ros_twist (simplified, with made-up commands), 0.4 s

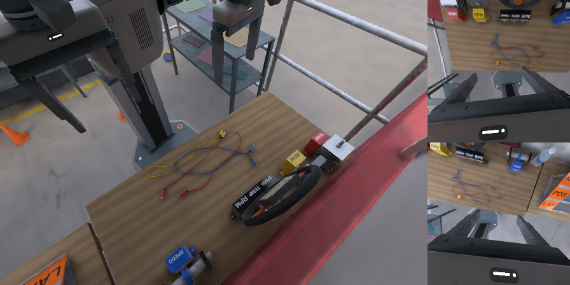R 462 -254 484, 1 0 -100, -12 -99 0, 107. L 518 81 419, 0 0 -100, 0 -100 0, 128. Base. Camera 792 -299 763, -37 38 -85, 74 67 -2

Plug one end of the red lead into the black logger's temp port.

right_twist: {linear: {x: 0.050, y: 0.026, z: -0.252}, angular: {x: -0.05, y: -0.11, z: -1.07}}
right_gripper: {position: 0.083}
left_twist: {linear: {x: -0.023, y: 0.245, z: -0.002}, angular: {x: 0.00, y: 0.00, z: 0.00}}
left_gripper: {position: 0.128}
cmd_vel: {linear: {x: 0.000, y: 0.000}, angular: {z: 0.000}}
